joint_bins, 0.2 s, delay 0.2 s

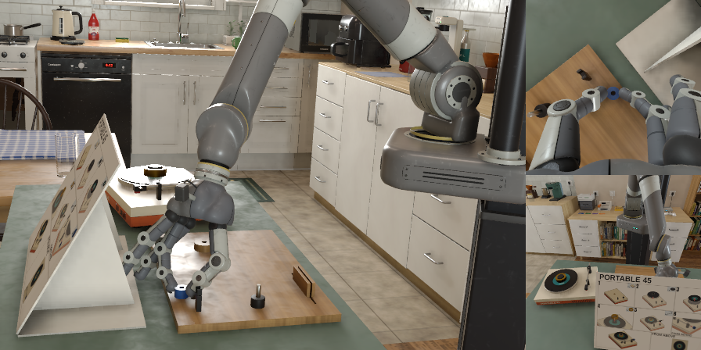R joints -31 43 17 110 33 11 15, 442 486 39, 8 45 -89, 99 -17 0, 18, tips 0 -22 175, 30 101 174, 0 19 178, -30 103 172. Torso joints 759. Camera 40 1506 517, 25 -93 -25, -96 -27 6

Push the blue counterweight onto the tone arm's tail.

109 110 109 133 113 135 128 7 128 126 129 128 131 127 128 131 129 128 130 127 128
